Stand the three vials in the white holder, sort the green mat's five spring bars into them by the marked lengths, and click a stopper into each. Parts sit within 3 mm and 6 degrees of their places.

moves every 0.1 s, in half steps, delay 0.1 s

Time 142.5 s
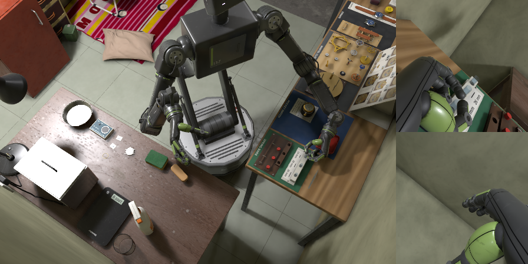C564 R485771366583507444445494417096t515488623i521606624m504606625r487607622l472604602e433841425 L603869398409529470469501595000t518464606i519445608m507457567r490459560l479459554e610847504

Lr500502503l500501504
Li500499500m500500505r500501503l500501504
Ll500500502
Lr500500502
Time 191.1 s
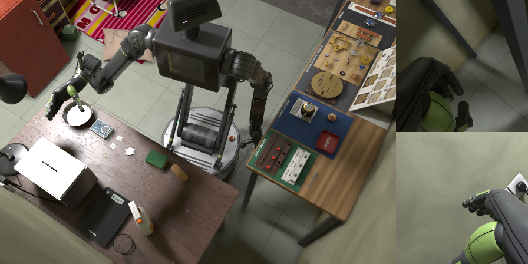C564 R367771402520507402402494479096t515488623i521606624m504606625r487607622l472604602e372841480 L567968429494600496440500580002t518465607i518440608m506456574r490460566l478461559e559855490

L500502500
L499504497
R501498498e494500493 L500508500e502510501
Re491502490 L500510500e503512503
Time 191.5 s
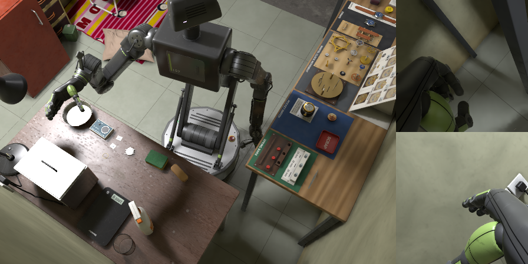C564 R367771402520507402402494479096t515488623i521606624m504606625r487607622l472604602e371841480 L567969429494600496440500580002t518465607i518440608m506456574r490460566l478461559e558856489

Re490502487 L500512500e503514503
R500496500e490500487 L500514500e502516501
Re490502487 L500518500e500520500
Re488502487 L500520500e500522500
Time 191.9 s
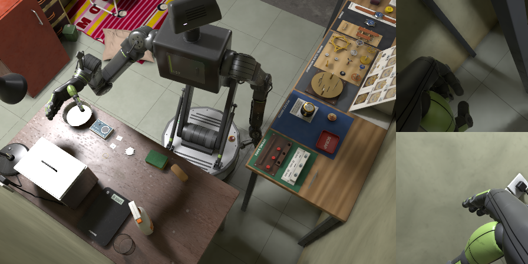C564 R367771402520507402402494479096t515488623i521606624m504606625r487607622l472604602e370841478 L567971429494600496440500580002t518465607i518440608m506456574r490460566l478461559e559859489

Re487502484 L500522500e500524500
Re488502482 L500526500e500526500
Re486502481 L501528498e500528500
Re486500481 L501530498e500532500
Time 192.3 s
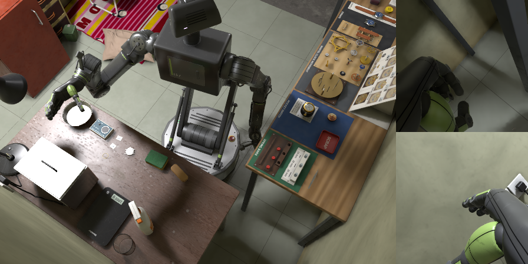C564 R367771402520507402402494479096t515488623i521606624m504606625r487607622l472604602e366842474 L567977429494600496440500580002t518465607i518440608m506456574r490460566l478461559e559865489

Re487500479 L500532500e501532503
Re487500479 L500532500e501534503
Re487500479 L500534500e500536500
Re487500479 L500536500e500538500
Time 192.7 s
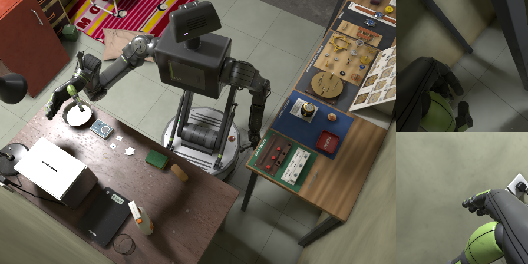C564 R367771402521507402402494479096t515488623i521606624m504606625r487607622l472604602e364842470 L567984429494600496440500580002t518465607i518440608m506456574r490460566l478461559e559871490

R499498497e489500478 L500540500e500540500
Re489500478 L500540500e500542500
Re491500479 L500542500e500542500
Re493500480 L500542500e498542499
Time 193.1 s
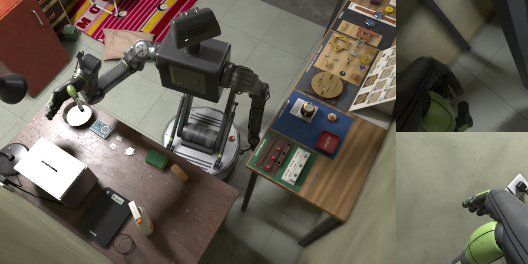C564 R367771402521507402402494479096t515488623i521606624m504606625r487607622l472604602e361842465 L567993429494600496440500580002t518465607i518440608m506456574r490460566l478461559e558882489

Re494500483 L501544498e497542497
Re494500483 L501544498e497544497
Re496500483 L500544500e497544497
Re498500484 L500546500e495544496
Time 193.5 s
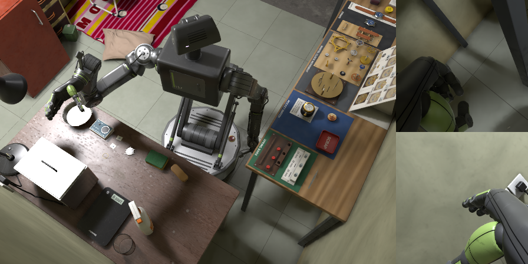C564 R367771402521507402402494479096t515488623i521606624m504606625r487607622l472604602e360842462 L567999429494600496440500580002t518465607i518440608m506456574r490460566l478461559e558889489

Re498500484 L500542500e499542497
R498500499500502500500e499500487 L500540500e500542500
Re501500487 L500540500e500542500
Re501500487 L501540498e500542500
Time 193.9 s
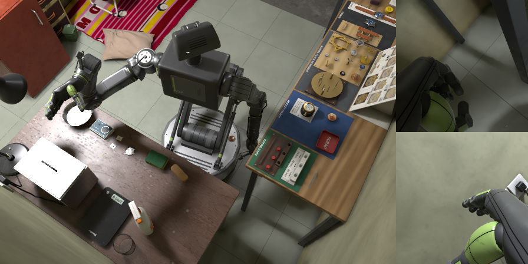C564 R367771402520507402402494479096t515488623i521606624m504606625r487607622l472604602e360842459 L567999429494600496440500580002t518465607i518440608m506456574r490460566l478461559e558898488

Re503502488 L501540498e500542500
Re503502488 L500542500e500542500
Re505502489 L500542500e500542500
Re506502491 L500542500e500542500
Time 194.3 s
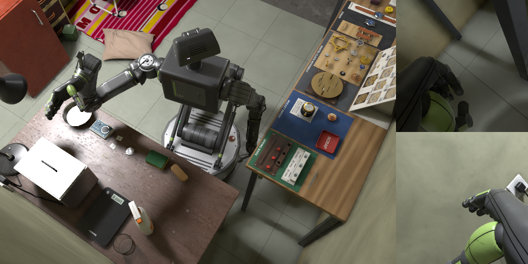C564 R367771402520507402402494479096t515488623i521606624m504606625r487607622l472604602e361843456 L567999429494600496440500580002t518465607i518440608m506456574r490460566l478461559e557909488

Re506502491 L501540498e500542500
Re507502492 L500540500e500540500
Re507502494 L500540500e500540500
Re507502494 L500540500e500540500
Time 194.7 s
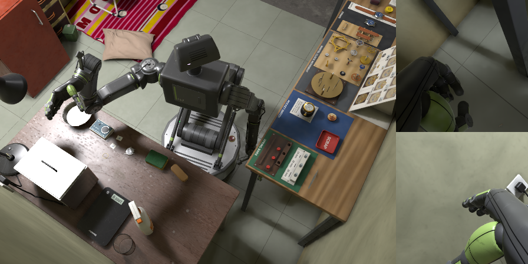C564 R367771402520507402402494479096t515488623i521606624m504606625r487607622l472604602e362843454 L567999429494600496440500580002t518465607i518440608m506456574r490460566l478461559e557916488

Re509504495 L501538498e502540501
Re510504496 L500538500e501540503
Re510504497 L500538500e501540503
Re510504497 L500538500e501540503
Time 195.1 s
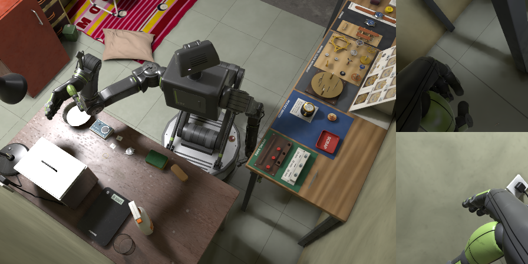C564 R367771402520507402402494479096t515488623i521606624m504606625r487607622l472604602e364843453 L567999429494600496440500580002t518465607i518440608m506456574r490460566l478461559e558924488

Re512504498 L500536500e503538503
R499500497e512504498 L500534500e505538504
Re513504501 L500532500e507536505
Re511504500 L500530500e503532503
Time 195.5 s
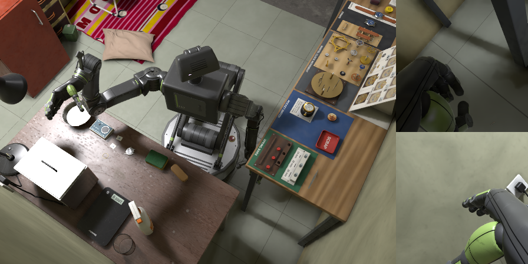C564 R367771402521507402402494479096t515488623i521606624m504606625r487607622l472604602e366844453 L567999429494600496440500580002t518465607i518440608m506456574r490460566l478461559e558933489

Re510504502 L500528500e500528500
Re508504501 L498524499e500526500
Re508504501 L498524499e500524500
Re508504501 L500522500e500522500
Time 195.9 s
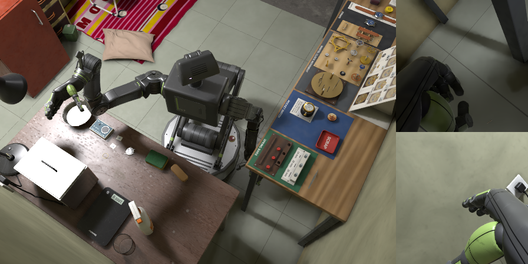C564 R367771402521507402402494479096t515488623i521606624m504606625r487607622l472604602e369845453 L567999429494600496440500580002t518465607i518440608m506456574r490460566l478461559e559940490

Re506502500 L501518498e500518500
R499502497 L501514498e500516500
L500512500e500514500
L500510500e498510499
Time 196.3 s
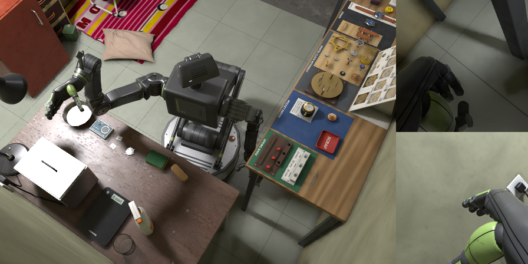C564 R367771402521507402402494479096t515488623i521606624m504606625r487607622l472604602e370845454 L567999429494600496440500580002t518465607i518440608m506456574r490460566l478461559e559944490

L500508500e498508499
L498506499e498506499
hold
hold
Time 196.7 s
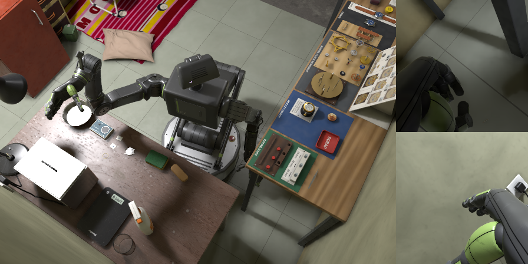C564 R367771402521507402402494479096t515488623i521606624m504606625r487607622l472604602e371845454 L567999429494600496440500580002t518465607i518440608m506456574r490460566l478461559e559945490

hold
R499504497 L500502500
R499516497e500516500 L500514500e500514500
R499532497e500532500 L500532500e500532500
R499544497e500544500 L500546500e499544497
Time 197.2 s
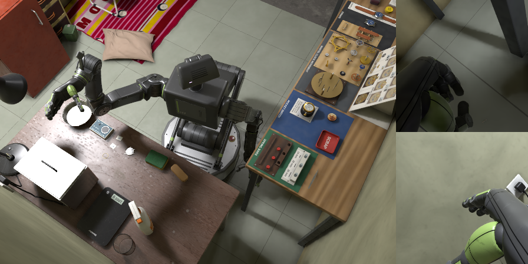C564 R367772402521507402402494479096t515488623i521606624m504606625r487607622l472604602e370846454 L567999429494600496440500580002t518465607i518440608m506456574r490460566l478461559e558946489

R499548497e497548501 L502548501e495546496
R499546497e497546501 L500544500e497544497
R501534498e502534501 L500534500e505536504
R501516498e504518502 Le508522507
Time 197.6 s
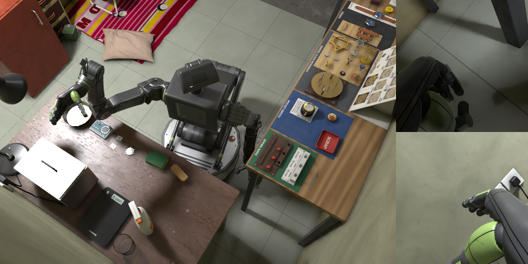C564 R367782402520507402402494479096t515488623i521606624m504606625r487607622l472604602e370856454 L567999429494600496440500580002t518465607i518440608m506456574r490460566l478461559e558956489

L502504501
hold
L499500497
hold
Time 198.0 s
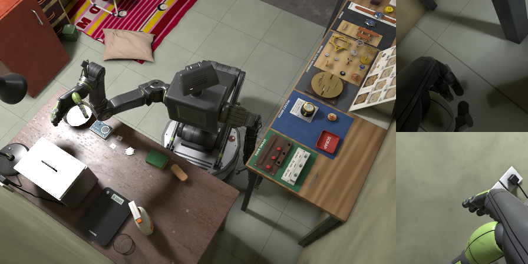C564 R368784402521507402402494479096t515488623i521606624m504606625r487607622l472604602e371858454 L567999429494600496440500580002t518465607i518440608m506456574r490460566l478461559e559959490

hold
Le484504507
Le464508515
Le453510515
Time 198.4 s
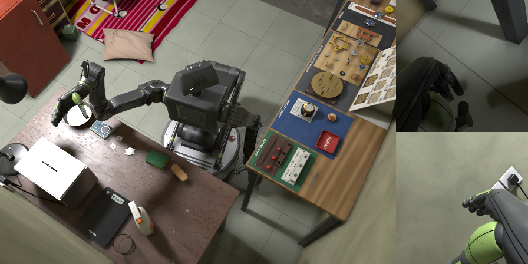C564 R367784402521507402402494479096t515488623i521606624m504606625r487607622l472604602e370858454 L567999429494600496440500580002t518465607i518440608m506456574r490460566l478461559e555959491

Le450510512
Le451510508
Le455510503
Le461508501
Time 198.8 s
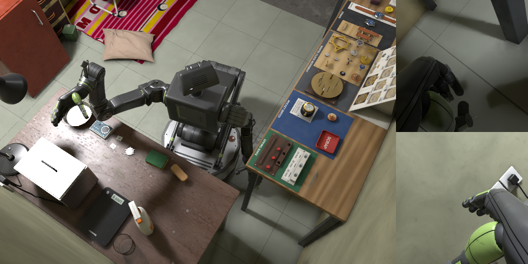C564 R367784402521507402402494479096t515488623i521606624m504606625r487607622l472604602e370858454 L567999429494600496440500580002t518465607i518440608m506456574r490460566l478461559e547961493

Le471506501
hold
hold
hold
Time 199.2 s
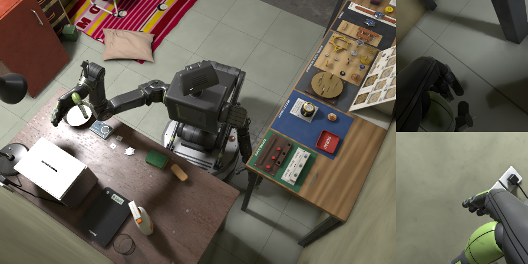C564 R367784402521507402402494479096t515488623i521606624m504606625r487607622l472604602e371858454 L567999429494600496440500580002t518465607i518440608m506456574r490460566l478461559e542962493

hold
hold
L499502502502500501500
L498506504e497502497
L499508508503502503500e493502495
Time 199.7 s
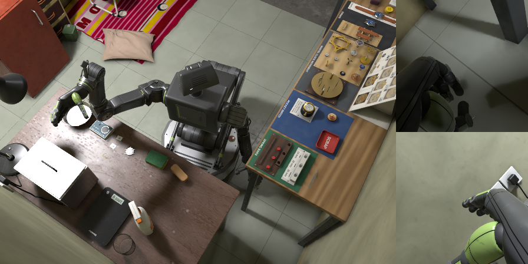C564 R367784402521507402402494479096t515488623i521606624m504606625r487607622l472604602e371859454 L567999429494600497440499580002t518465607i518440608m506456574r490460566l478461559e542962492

L496510509504502506500e494502493
L497512512504502506500e499504493
L495514511502504505500e499504493
L501512509
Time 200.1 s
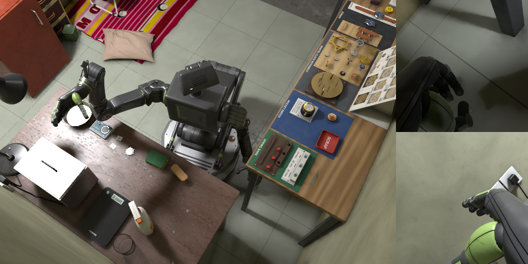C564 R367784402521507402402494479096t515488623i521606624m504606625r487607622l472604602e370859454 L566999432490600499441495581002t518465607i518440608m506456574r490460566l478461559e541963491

L504512506499502502500
L504510506497502501500
L509508506496500498500e499504491
L511506505495498496500
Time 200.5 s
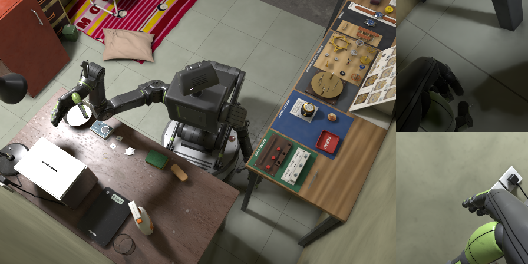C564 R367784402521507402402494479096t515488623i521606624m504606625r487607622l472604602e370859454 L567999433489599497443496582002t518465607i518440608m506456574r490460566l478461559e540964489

L518504503496496494500
L517504507498496495500e501502492
L515504506498498495500e502502494
L514502503498498495500e502502496
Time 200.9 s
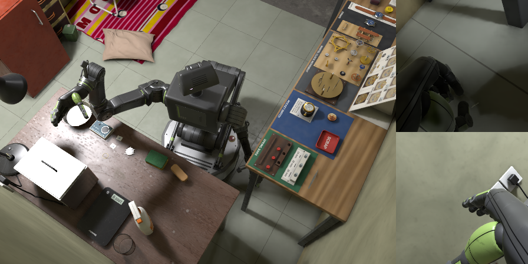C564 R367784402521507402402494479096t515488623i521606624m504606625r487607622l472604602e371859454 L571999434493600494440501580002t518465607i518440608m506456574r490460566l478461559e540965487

L507500503500498496500e499500497
hold
hold
hold
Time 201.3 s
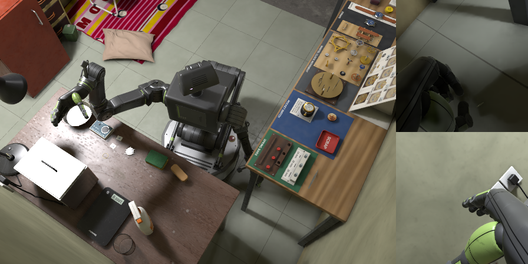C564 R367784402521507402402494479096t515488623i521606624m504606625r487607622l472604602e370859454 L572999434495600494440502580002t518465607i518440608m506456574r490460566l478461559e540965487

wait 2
L500500500
hold
Le507498503
hold
Le514496503
hold
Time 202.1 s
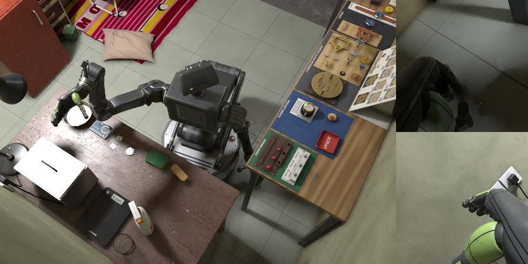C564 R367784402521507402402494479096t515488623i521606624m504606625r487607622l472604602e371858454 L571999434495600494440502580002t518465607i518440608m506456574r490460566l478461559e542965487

Le516496502
Le519496501
Le519496501
Le517496500
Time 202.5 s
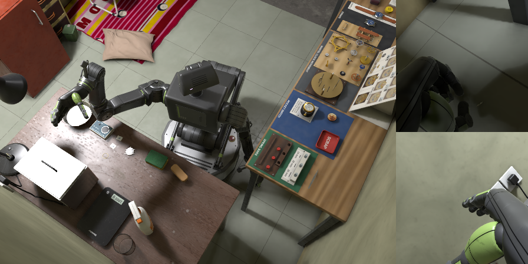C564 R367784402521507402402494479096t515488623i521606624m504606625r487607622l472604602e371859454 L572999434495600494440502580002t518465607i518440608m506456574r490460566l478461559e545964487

Le520496499
Le524494499
Le527494498
Le530494495
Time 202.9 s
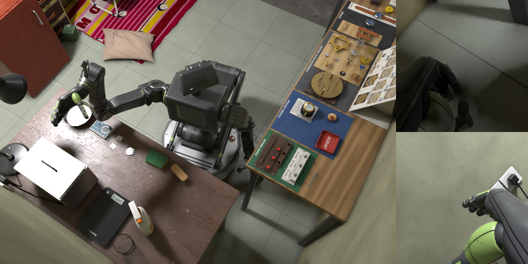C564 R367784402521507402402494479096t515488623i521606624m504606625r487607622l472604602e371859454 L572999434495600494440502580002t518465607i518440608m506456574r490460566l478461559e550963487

Le532492491
Le535492488
Le536492486
L499500502e535492484
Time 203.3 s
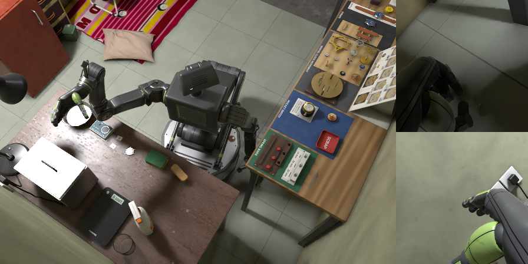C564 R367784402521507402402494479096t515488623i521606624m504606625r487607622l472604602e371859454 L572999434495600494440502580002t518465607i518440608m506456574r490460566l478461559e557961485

L495506502498498499500e515500478
L487514499495496496500
L482518497491496494500
L480520496491498494500
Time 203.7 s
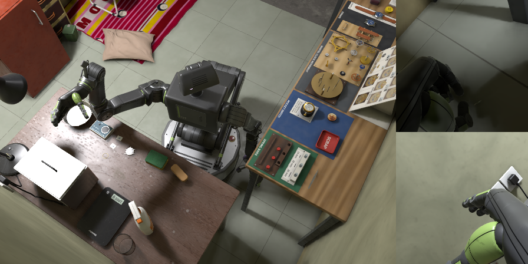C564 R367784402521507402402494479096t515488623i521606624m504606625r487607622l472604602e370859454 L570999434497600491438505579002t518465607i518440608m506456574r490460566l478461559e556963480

L486518497
L491514496
L496508498
hold
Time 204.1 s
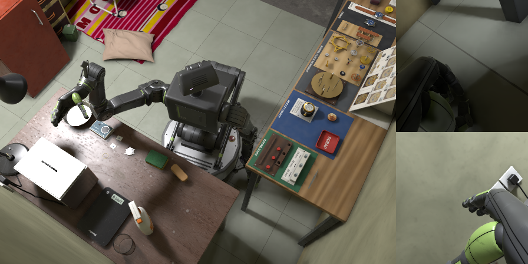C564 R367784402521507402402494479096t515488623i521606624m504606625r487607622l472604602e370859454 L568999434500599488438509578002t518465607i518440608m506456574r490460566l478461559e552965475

hold
hold
L500500500
L500502500
L500504500
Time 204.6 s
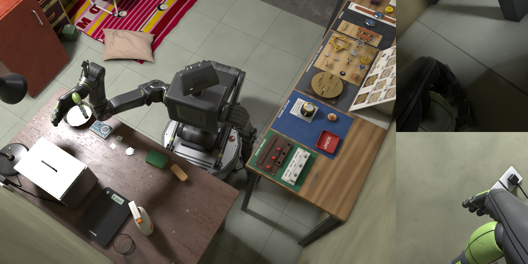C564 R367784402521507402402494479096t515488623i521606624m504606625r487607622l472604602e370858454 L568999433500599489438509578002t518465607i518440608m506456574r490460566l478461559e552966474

L500504500
L500504500
hold
hold
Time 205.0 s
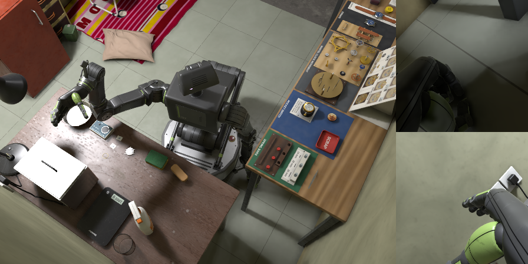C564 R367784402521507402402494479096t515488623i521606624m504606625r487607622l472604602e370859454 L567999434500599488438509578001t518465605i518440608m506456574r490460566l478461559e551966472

L500500500
hold
Lt500501502
Lt500496501i500505500
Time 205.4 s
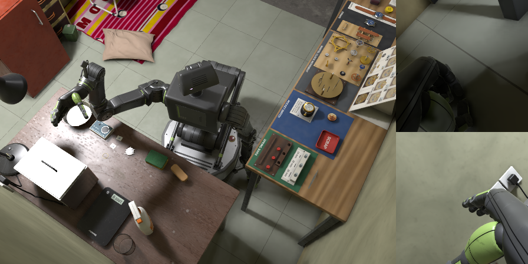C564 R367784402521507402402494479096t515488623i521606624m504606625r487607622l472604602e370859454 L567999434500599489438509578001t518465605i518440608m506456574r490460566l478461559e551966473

L501500498498500499500
Li500505500
Li501505500
hold
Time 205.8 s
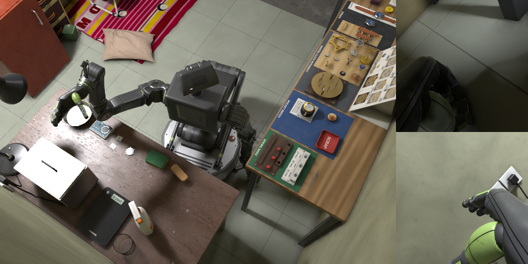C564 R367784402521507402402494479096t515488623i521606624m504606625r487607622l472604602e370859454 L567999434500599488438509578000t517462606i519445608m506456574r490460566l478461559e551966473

hold
Lt500500499i500503498
Lt501497498i501505497m500500497r500500498l501499498
Lt501495497i501506496r500500497
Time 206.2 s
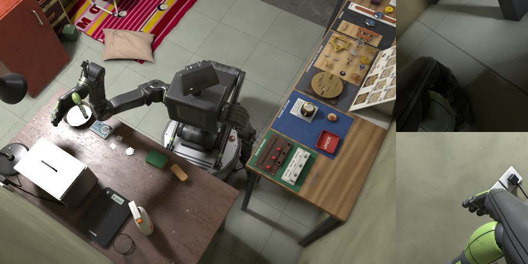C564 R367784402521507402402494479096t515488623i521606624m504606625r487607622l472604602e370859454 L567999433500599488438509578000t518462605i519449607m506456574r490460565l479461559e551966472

Lm500500497l501499497
L500500500m500500497r500500497
L500502500m500500497r500500497l500500498
Lm500500497l500500498
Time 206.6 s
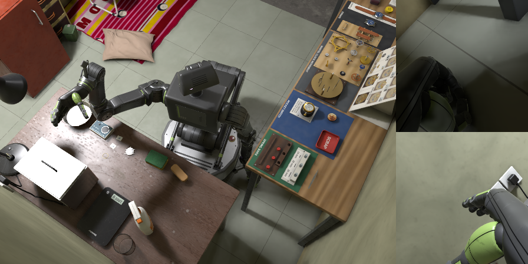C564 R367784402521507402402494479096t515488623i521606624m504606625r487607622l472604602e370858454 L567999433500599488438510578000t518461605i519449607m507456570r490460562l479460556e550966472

L500502500m500500497r500500497l500500498
hold
Lm500500497r500499497l500499498
hold
Lm500500497l500499498
Lr499499498l500499498
